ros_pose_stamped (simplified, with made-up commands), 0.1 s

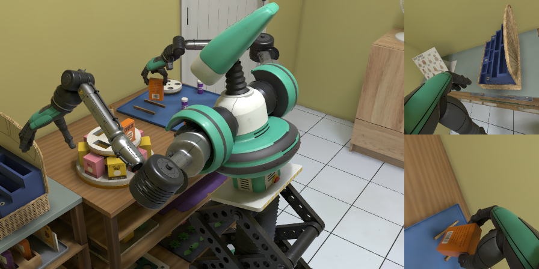R 646 -245 929, 16 -25 -95, 88 48 2, 57, tips 15 11 124, 24 83 125, 6 83 125, -10 42 57, -22 42 51. L 359 490 1087, -1 0 -100, -81 -59 1, 96, tips 15 12 123, 21 -106 124, 4 -106 125, -13 -107 122, -28 -104 102. Base. Camera -585 1079 1753, 51 -69 -52, -80 -60 2
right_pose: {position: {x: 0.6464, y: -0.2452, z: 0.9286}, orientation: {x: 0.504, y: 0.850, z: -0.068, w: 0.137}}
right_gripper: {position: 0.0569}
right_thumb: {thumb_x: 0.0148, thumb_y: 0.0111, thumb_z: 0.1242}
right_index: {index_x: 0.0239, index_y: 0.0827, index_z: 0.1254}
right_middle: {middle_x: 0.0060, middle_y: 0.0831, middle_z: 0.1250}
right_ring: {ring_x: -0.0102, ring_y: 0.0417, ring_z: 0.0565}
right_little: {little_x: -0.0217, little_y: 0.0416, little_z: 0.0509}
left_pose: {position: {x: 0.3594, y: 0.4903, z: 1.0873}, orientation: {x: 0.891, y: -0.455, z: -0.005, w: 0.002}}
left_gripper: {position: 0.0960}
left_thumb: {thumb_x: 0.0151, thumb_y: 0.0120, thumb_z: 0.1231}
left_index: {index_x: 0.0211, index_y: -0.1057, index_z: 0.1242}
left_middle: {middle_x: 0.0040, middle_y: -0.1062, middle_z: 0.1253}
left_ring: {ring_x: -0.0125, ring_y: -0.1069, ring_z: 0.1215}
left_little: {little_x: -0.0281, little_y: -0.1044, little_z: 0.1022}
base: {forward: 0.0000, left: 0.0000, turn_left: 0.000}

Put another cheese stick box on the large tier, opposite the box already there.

right_pose: {position: {x: 0.6423, y: -0.1955, z: 0.9392}, orientation: {x: 0.441, y: 0.886, z: -0.047, w: 0.134}}
right_gripper: {position: 0.0424}
right_thumb: {thumb_x: 0.0154, thumb_y: 0.0247, thumb_z: 0.1231}
right_index: {index_x: 0.0227, index_y: 0.0743, index_z: 0.1243}
right_middle: {middle_x: 0.0056, middle_y: 0.0773, middle_z: 0.1240}
right_ring: {ring_x: -0.0104, ring_y: 0.0427, ring_z: 0.0560}
right_little: {little_x: -0.0211, little_y: 0.0412, little_z: 0.0514}
left_pose: {position: {x: 0.3594, y: 0.4903, z: 1.0875}, orientation: {x: 0.891, y: -0.455, z: -0.005, w: 0.002}}
base: {forward: 0.0002, left: 0.0000, turn_left: 0.000}
